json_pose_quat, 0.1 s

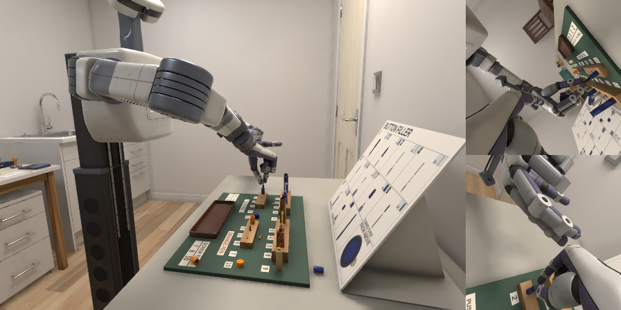R 469 29 873, 7 5 -100, 71 70 8, 0, tips 15 40 124, 16 55 125, 6 44 68, -10 41 61, -21 40 55. L 476 110 974, 76 -65 0, 65 76 0, 96, tips 15 12 123, 23 -106 124, 6 -106 125, -10 -40 66, -21 -39 60. Base. Camera 570 -825 1121, -22 96 -18, 97 22 -3
{"right": {"position": [0.469, 0.029, 0.873], "rotation": [0.023, 0.383, 0.923, 0.034], "gripper": 0.000, "thumb": [0.015, 0.040, 0.124], "index": [0.016, 0.055, 0.125], "middle": [0.006, 0.044, 0.068], "ring": [-0.010, 0.041, 0.061], "little": [-0.021, 0.040, 0.055]}, "left": {"position": [0.476, 0.110, 0.974], "rotation": [0.664, 0.243, 0.664, -0.244], "gripper": 0.096, "thumb": [0.015, 0.012, 0.123], "index": [0.023, -0.106, 0.124], "middle": [0.006, -0.106, 0.125], "ring": [-0.010, -0.040, 0.066], "little": [-0.021, -0.039, 0.060]}, "base": [0.000, 0.000, 0.000]}

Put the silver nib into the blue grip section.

{"right": {"position": [0.469, 0.030, 0.872], "thumb": [0.016, 0.043, 0.123], "index": [0.016, 0.054, 0.124], "middle": [0.006, 0.044, 0.069], "little": [-0.021, 0.040, 0.056]}, "left": {"ring": [-0.010, -0.041, 0.066]}}
